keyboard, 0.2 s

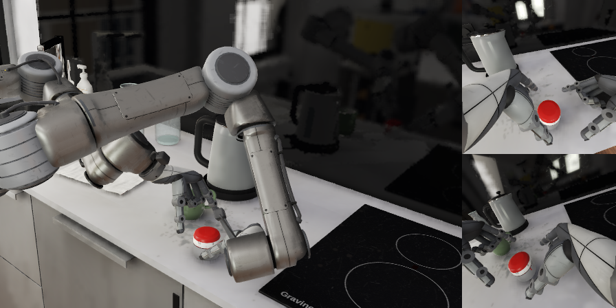R 17 596 921, -55 57 61, 74 0 67, 70, tips 9 -9 133, 17 108 136, 7 47 81, -10 43 72. L -45 568 981, 38 88 -27, -58 0 -81, 71, tips 9 8 134, 17 -109 135, 7 -47 81, -11 -44 71. Camera 661, 2 39 92, 100 -5 0

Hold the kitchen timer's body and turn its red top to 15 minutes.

R> a8 f9 w9 x7 thumb 0 2 0 index 0 -2 0 L> d4 f11 s3 x13 thumb 1 -7 0 index 0 5 0
